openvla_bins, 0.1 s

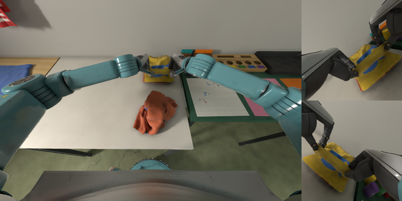R 111 -169 553, -18 24 95, -11 -97 22, 3, tips 17 34 125, 22 51 126, 7 51 127. L -19 -169 554, 19 25 95, -13 97 -22, 2, tips 15 -33 125, 22 -49 125, 4 -50 127. Base. Head 0 57. Camera 1242, 0 -54 -84

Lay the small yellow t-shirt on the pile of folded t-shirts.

128 130 125 129 128 127 0 128 128 128 128 128 128 128 128 128 128 130 125 128 128 128 0 128 128 128 128 128 128 128 128 128 128 128 128 128 128
